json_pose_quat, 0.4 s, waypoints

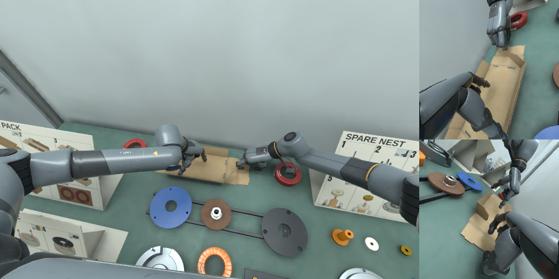R 526 -112 24, 1 14 -99, 4 99 14, 22, tips 17 19 108, 26 73 109, 6 44 75, -13 40 67. L 499 115 63, -15 14 -98, -75 63 20, 71, tips 17 13 122, 29 -105 124, 6 -44 75, -13 -40 67. Base. Head 6 52. Camera 125 7 717, 61 6 -79, 10 -99 0
{"right": {"position": [0.526, -0.112, 0.024], "rotation": [0.001, 0.022, 0.997, 0.071], "gripper": 0.022, "thumb": [0.017, 0.019, 0.108], "index": [0.026, 0.073, 0.109], "middle": [0.006, 0.044, 0.075], "ring": [-0.013, 0.040, 0.067]}, "left": {"position": [0.499, 0.115, 0.063], "rotation": [0.040, 0.417, -0.903, -0.095], "gripper": 0.071, "thumb": [0.017, 0.013, 0.122], "index": [0.029, -0.105, 0.124], "middle": [0.006, -0.044, 0.075], "ring": [-0.013, -0.040, 0.067]}, "base": [0.000, 0.000, 0.000], "head": [0.103, 0.908]}

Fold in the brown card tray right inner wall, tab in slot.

{"right": {"position": [0.527, -0.112, 0.019], "rotation": [0.003, 0.023, 0.997, 0.070], "gripper": 0.023}, "left": {"position": [0.488, 0.112, 0.044], "rotation": [0.051, 0.517, -0.850, -0.090], "thumb": [0.018, 0.013, 0.121], "middle": [0.006, -0.043, 0.075]}, "base": [0.000, 0.000, 0.001], "head": [0.101, 0.906]}
